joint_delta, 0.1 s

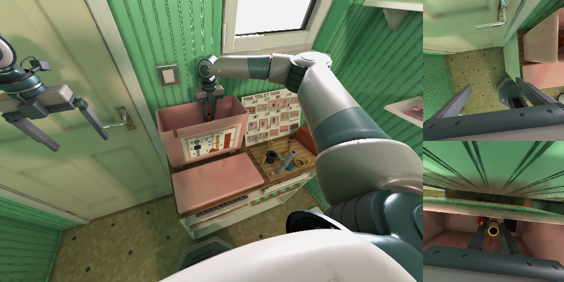R joints 95 34 -99 84 -86 83 -128, 693 -217 989, 1 0 -100, -4 -100 0, 36. L joints 105 49 -89 110 -77 98 -118, 554 263 1134, 0 0 -100, 0 -100 0, 128. Torso joints 746. Base. Head -20 48. Camera 131 -26 1469, 63 -23 -75, -34 -94 0

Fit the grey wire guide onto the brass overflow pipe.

R483499486501487473503490 L500500500501500500500500 B500500500
